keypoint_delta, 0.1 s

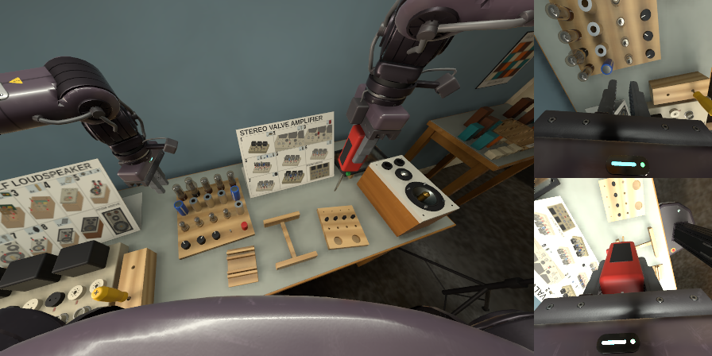R 198 277 295, 0 100 -1, 0 -1 -100, 42. L -302 417 295, 0 100 -1, 0 -1 -100, 18. Base. Head 0 52. Camera 1507, 0 79 61, 100 0 0

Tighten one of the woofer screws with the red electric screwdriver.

R500499499500499490500499509 L500500499501499500500499500 B511444462 E499500
